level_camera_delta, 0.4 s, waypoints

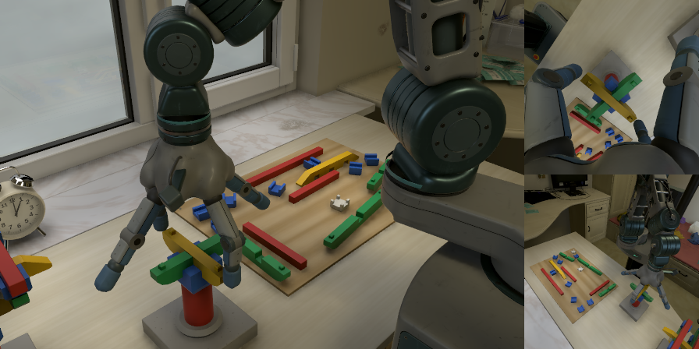R -86 404 504, 0 100 -1, -69 0 73, 132, tips 0 -76 157, 123 0 139, 0 75 157, -123 0 139. Base. Camera 568, 0 51 86, 100 -1 0

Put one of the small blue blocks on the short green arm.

R501458528500501499460t500522500i502500498m500479500r499500498 B500500500
